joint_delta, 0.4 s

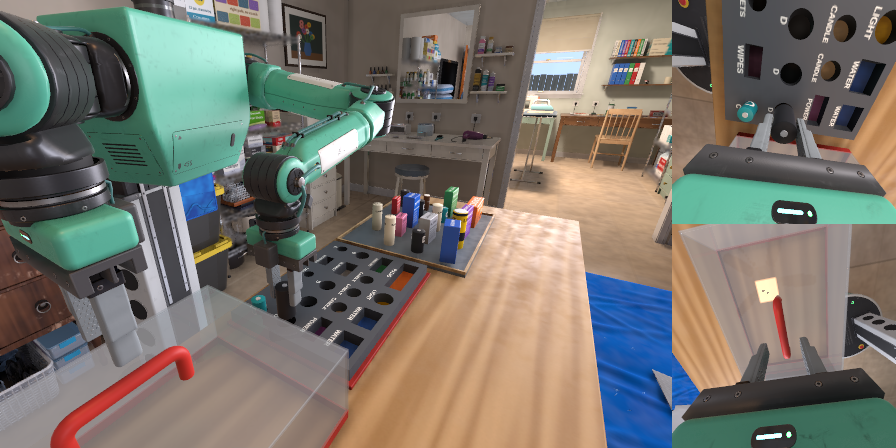R joints 86 97 -87 131 -91 88 -42, 364 -462 408, 0 1 -100, -97 25 0, 46. L joints 80 -9 -102 92 80 -81 -1, 393 -191 276, 0 1 -100, 97 -25 -1, 33. Torso joints 666. Camera 626 -613 608, -29 88 -39, 95 31 -1

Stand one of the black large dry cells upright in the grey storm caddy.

R501500501500502501499500 L504493490493504512501496 T499
